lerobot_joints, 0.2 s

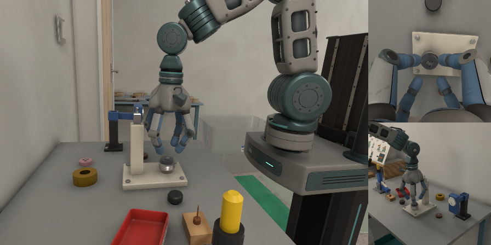R joints -52 67 6 122 0 52 26, 463 51 93, 0 0 -100, 75 -66 0, 47, tips 0 -33 157, 34 0 157, 0 33 157, -33 0 157. Torso joints 532. Base. Camera 564 603 297, -24 -94 -25, -97 23 6
{"j1.pos": -52.3, "j2.pos": 67.2, "j3.pos": 5.9, "j4.pos": 121.9, "j5.pos": 0.0, "j6.pos": 52.1, "j7.pos": 26.3, "grip.pos": 30, "thumb_x.pos": 0.0, "thumb_y.pos": -33.2, "thumb_z.pos": 156.9, "index_x.pos": 33.7, "index_y.pos": 0.0, "index_z.pos": 157.4, "middle_x.pos": 0.0, "middle_y.pos": 33.1, "middle_z.pos": 157.2, "ring_x.pos": -33.4, "ring_y.pos": 0.0, "ring_z.pos": 157.2, "t1.pos": 532.5, "forward.pos": 0.0, "left.pos": 0.0, "turn_left.pos": 0.0}

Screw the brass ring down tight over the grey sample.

{"j1.pos": -52.1, "j2.pos": 66.9, "j3.pos": 4.2, "j4.pos": 120.8, "j5.pos": 0.0, "j6.pos": 54.9, "j7.pos": 26.4, "grip.pos": 43, "thumb_x.pos": 0.0, "thumb_y.pos": -46.2, "thumb_z.pos": 156.9, "index_x.pos": 46.7, "index_y.pos": 0.0, "index_z.pos": 157.4, "middle_x.pos": 0.0, "middle_y.pos": 46.1, "middle_z.pos": 157.2, "ring_x.pos": -46.4, "ring_y.pos": 0.0, "ring_z.pos": 157.2, "t1.pos": 532.5, "forward.pos": 0.0, "left.pos": 0.0, "turn_left.pos": 0.0}
